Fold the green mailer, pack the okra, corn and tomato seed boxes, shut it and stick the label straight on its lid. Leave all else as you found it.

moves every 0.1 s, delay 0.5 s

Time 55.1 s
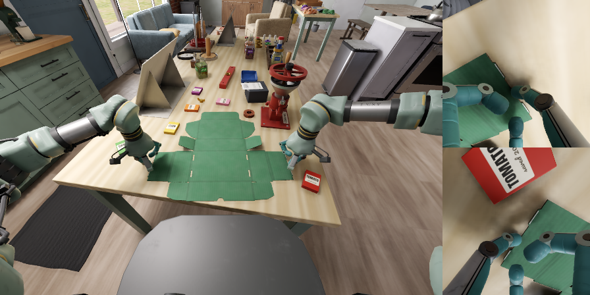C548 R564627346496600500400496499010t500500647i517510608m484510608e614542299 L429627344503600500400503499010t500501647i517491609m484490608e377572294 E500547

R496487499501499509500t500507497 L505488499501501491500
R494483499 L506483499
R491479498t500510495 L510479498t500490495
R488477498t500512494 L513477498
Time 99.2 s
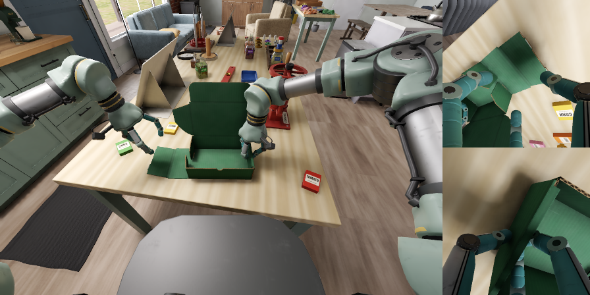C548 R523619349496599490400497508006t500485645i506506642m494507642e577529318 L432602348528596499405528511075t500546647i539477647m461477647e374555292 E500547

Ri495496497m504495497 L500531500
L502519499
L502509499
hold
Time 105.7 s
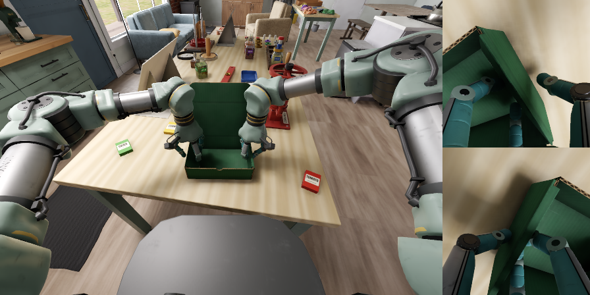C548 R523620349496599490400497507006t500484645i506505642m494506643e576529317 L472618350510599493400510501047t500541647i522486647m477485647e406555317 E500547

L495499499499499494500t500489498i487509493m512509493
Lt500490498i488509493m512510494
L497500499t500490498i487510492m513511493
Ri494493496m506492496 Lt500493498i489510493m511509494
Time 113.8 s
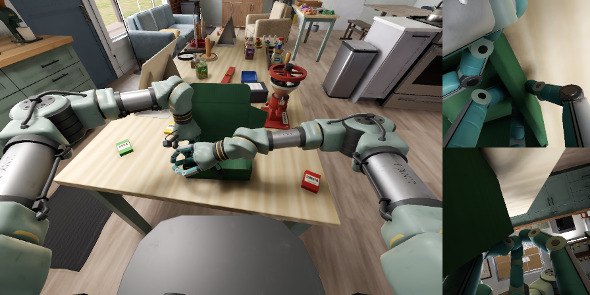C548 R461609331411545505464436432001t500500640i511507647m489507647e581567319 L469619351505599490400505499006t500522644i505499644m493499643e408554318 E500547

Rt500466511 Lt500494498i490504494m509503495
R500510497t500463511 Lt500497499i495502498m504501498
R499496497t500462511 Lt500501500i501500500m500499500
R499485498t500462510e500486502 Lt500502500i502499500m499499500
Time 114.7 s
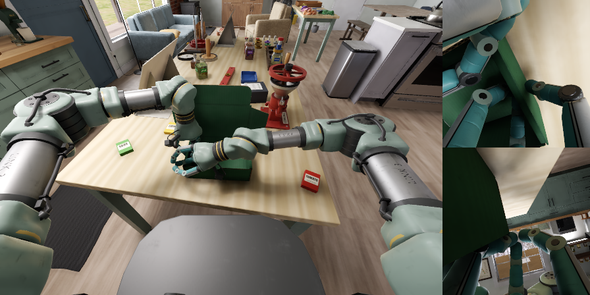C548 R461607330411546505463436433010t500487648i511506647m489506647e581566320 L470619351503599490400503499008t500523645i506499645m493498644e410554319 E500547

R551487519495503466500t500488493i516510500m483510500 L501456496t500494500
R559490525494504459500t500492495 L500455494t500494500i504500500
R561494526493505456500t500500497i506503500 L489457494501497497500t500506500i519490501m486491501
R560497528493506455500t500513501 L474461493502494493500t500515501i523485502m480487502
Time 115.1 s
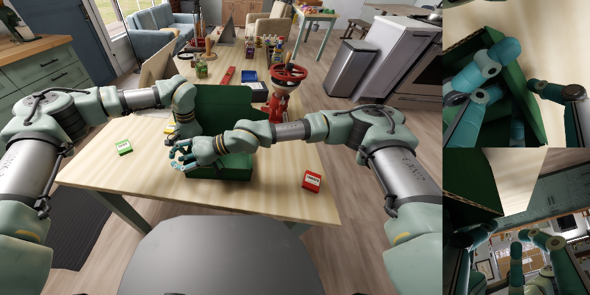C548 R462600330411546505462434435029t500460652i511506646m489507647e583558318 L470618350503599489400503499014t500526645i508498645m490497644e410552317 E500547

R561505534493508454500t500516502m498494500 L461467493504487485500t500515501i525484501m481487502
R561516540492511454500t500513502m498476502 L451472494506482477500t500509501i525489501
R553532543493513460500m498472502 L449477494507479469500i531494502
R530542528495508470500t500503500m499491500 L448488506507475467500i507500500
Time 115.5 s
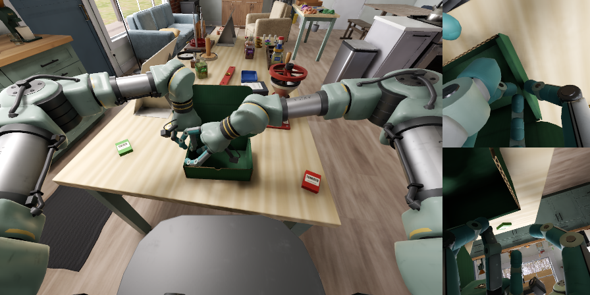C548 R477598336431573505440447440062t500448645i528516647m473520647e583534317 L470605350503599490400503499011t500520645i510497644m489496644e409544317 E500547

R517552520497505481500m499498500e459520514 L453493514503474466500i497504500
R509556513499503490500m499501500e471529514 L458495521500474466500i493505501
R505549507e482530512 L469496530497475465500
R503541503 L479497537496476465500
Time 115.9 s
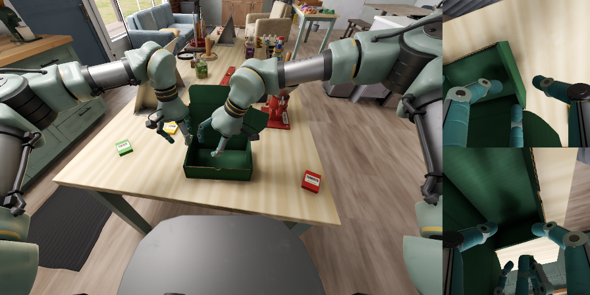C548 R496600346473596504419479446054t500464647i529517647m471521647e571520316 L460596349518598494403517484057t500536646i533479646m470483646e390546307 E500547

R502530501 L490497545495480469500
R501522499 L498498551495485475500
R501516499 L511498547497490483500
R501513499 L524498537
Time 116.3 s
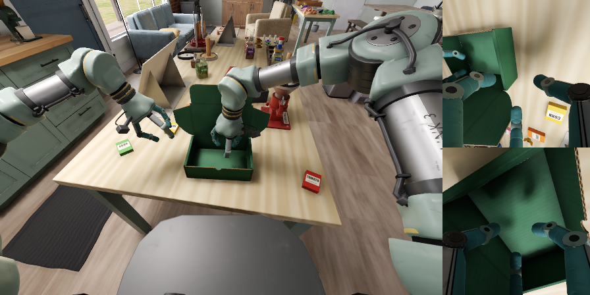C548 R503616353494600501413495451052t500466647i529517647m471516647e561527320 L447593354552585507423550460058t500536646i534481646m469482646e375558293 E500547

L532498522
R500511498t500499501 L532498512
R500511498 L526499504500500500500
hold
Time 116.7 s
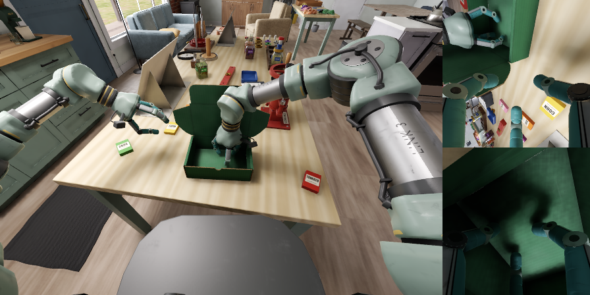C548 R503626353494600502413496451051t500466646i529517647m471517647e560532322 L443592369574565516453567443057t500536646i532482647m468482646e378566295 E500547

Ri499499501m502499500 L507500500
Rt500503499i495497499m507497498
Rt500506499i492495498m510495497
Rm507496497
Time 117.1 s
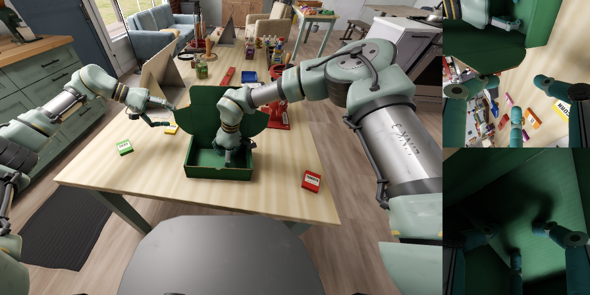C548 R503626354496600503413497451051t500467646i529517646m471517647e559533322 L452592377577561518459569441056t500536646i531482647m468482646e384568302 E500547

Rt500505500m503498499
Rt500502501i499499501m498501501
Rt500500502i502501502m496502502
Ri504502502m496502502
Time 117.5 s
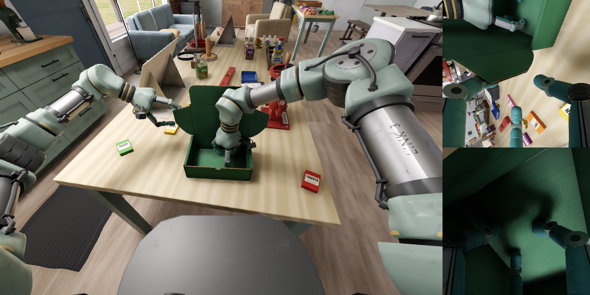C548 R503626354496600502413498451048t500467645i529517645m474515646e559533323 L454592377577561518458569441056t500536646i531482647m468482646e384568302 E500547

Rt500499502i504503502m496502501 L500499500
Ri505504502
Rm497502500
Rt500499502i505504502
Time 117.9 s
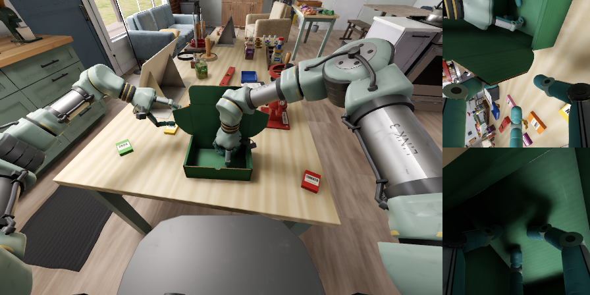C548 R503627355497600503412499452038t500469644i522512644m478513644e558532322 L454592377577561518458569441056t500536646i532482647m468482646e384568302 E500547

hold
Rt500498502i505504502
L499499498500501500500
L496500491501504500500
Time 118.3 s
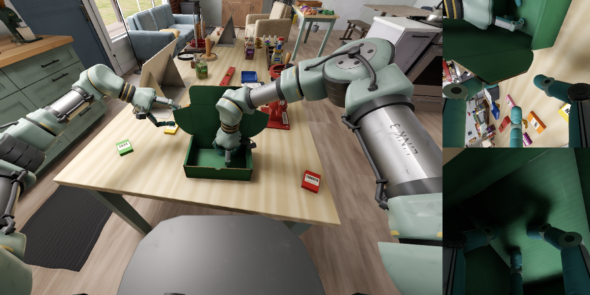C548 R503627355497600503412499452042t500469645i523512645m474515646e558532322 L454592377577561518458569441056t500536646i532482647m468482646e384568302 E500547

L493500482503508500500
L494500473505511500500
L499500468507513500500
L505501467506514501500i502502500
L513502470505515501500
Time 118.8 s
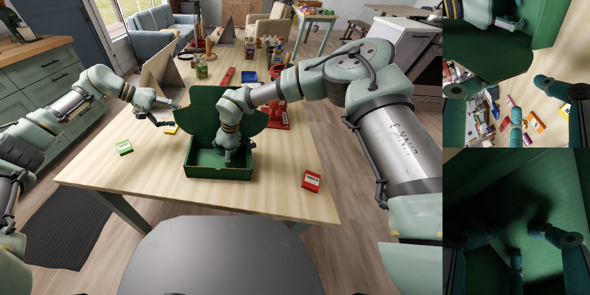C548 R503627355497600503412499452044t500469645i524513645m472516646e558532322 L454592377577561517458570442056t500536646i531482647m468482646e384568302 E500547

L518502475502514501500i504503500
L523501482499512501500
L527499489497508501500i504502500
L529498496495504501500
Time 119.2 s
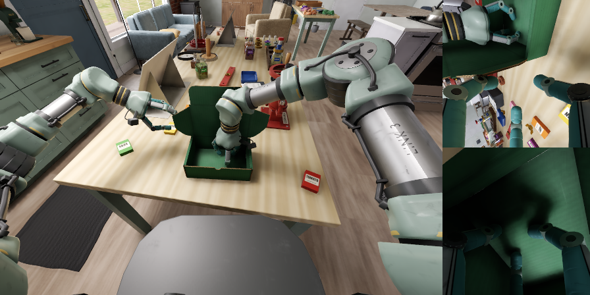C548 R503627355497600503412499452045t500468645i524513645m472516646e558532322 L452592368579561511451573452056t500536646i530480647m468482646e380569297 E500547

L530498500494501501500
L530498502494500500500i500498500m501500500
L531497502496500497500t500495499i493501499m507503498
L529496502498500495500t500491498i487504497m512507497
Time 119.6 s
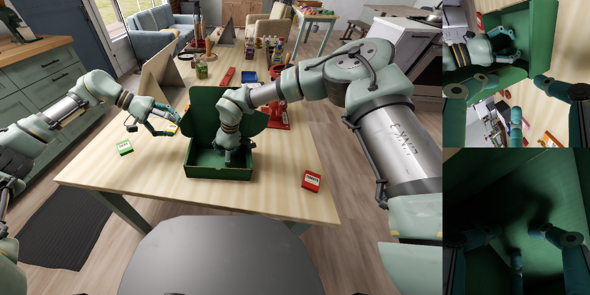C548 R503627355497600503412499452045t500468645i524513645m472516646e558532323 L458593361579561501445573459055t500536646i531483646m468482646e381569299 E500547

L524497503499500495500t500486496i483507495m517510494
L520498502t500491498i488504497m513504497
L519500501t500500501i499498501m506496501
L518500501t500505502i505494503m503493503
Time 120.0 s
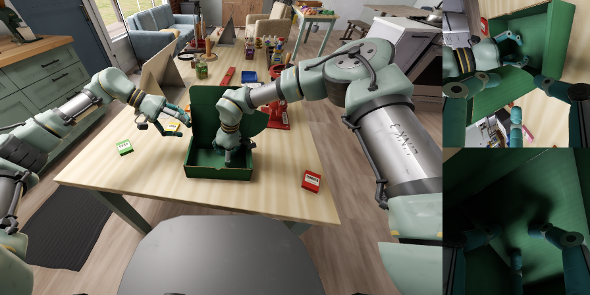C548 R503627355497600503412499452045t500468645i524513645m472516646e558532322 L467592361579561496444570456053t500535646i530485645m470483646e386569303 E500547

L515501502i505494503
L508500504t500497500i498498501m508502499
L504500504t500494499i495500500m509504498
L502500504t500494499i494501499m508504498
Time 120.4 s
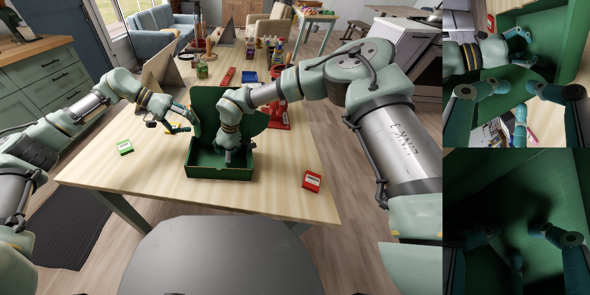C548 R504627354497600503412499452046t500467645i525513645m472516646e559532322 L473591363582558497448572455030t500524644i517493642m475493643e390570305 E500547

L502500504t500494499i492503498m509504497
L502499505t500495499i492503498m509504497
L501499505t500495499i491503497m510504497
L501499504t500496499i493502498
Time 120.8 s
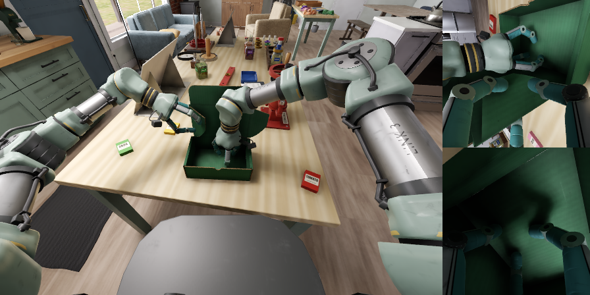C548 R503627355496600503412498452045t500468645i525514645m472516646e558532322 L476592363582557496447572455031t500524645i520491644m479489645e391571307 E500547

L501499504t500495498i491503496m510505496
L501499504t500495498i491503496m510505495
Lt500494498i489504495m512506494
Lt500494498i490503495m512506494
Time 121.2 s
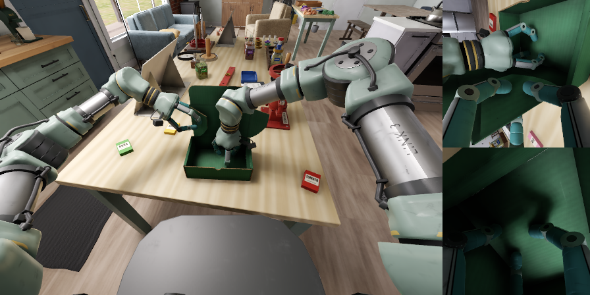C548 R503627355496600503412498452045t500468645i525514645m472516646e558532322 L476592365582557496447572455018t500518643i515494643m484492643e393570308 E500547

Li491502497
Lt500495498m512506494
Lt500495499
Lt500499501i496498500m508503497
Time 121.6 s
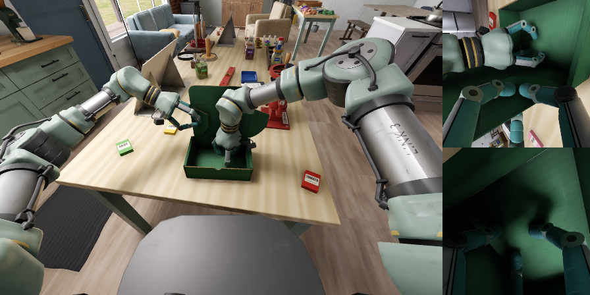C548 R503627354496600503412498452045t500468645i525514645m472516646e558532322 L476592366582557496447572455007t500512642i509497641m489495642e394570309 E500547

L499499499
L499499497i497499499m505502497
L497500497t500499499i499500499m501501499
L495500496t500500499i500501499m500501499
L492500497t500501499i501500499m500500499
L489499497i499500500m502502499
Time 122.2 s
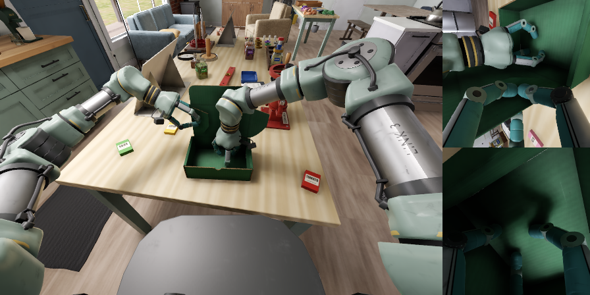C548 R503627355496600503412498452045t500468645i525514645m472516646e558532322 L476592366582557496447572455005t500511643i508498642m489494644e394570309 E500547

L486499498t500501500i500499500m501502499
R499508498 L482499499t500506501i504495500m498500499
R499501498 L477499499t500512503i512489503m493496500
R499491497 L472499500t500512503i515486503m491495500
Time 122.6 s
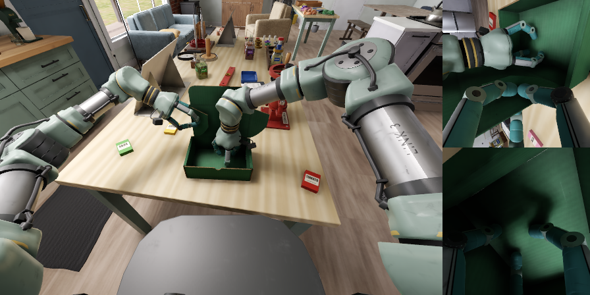C548 R503627355496600503412498452045t500468645i525514645m472516646e558532322 L475592365582557496447572455009t500511642i510499642m486492645e392570308 E500547

R499477495 L466499500t500509503i515486504m491494501
R500462492i502501500m499500500 L464498494502502502500t500508502i512489502
R502446486500501502500t500499500i502501500m498501501 L468497475509507509500t500509501i506496501m494496501
R504440480500505504500t500497500i503502500m497502501 L475496454516512517500i502500501
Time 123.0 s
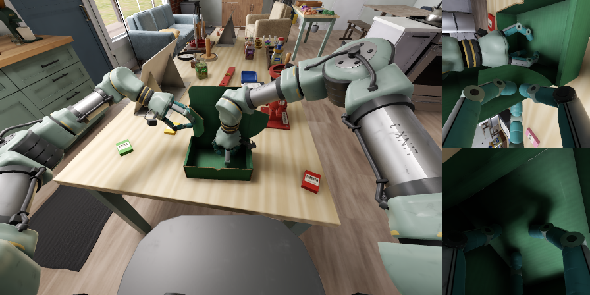C548 R503626354496600503412498452046t500468645i525514645m472516646e558532322 L469592365582557496447572455019t500518643i515495643m482490645e389570306 E500547

R510441478501515510500i504502501m497502501 L481497439521517522500
R519449478501525517500t500497500i503502500 L489498435522520525500i499501500
R533462480500532522500i502501500m498501500 L507500440521523525500
R544473482499535525500 L528501450519524526500
